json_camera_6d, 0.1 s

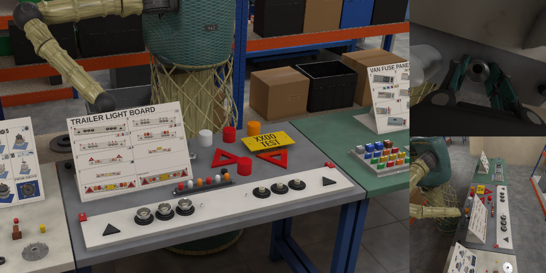R -380 79 1974, 0 87 49, -94 17 -31, 44. Base. Camera 1058, 1 -87 -49
{"arm": {"position": [-0.380, 0.079, 1.974], "rotation": [0.348, 0.458, -0.818, -0.938, 0.165, -0.306], "gripper": 0.044}, "base": [0.000, 0.000, 0.000]}

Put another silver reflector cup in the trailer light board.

{"arm": {"position": [-0.378, 0.063, 1.966], "rotation": [0.356, 0.457, -0.815, -0.934, 0.170, -0.313], "gripper": 0.034}, "base": [0.000, 0.000, 0.000]}
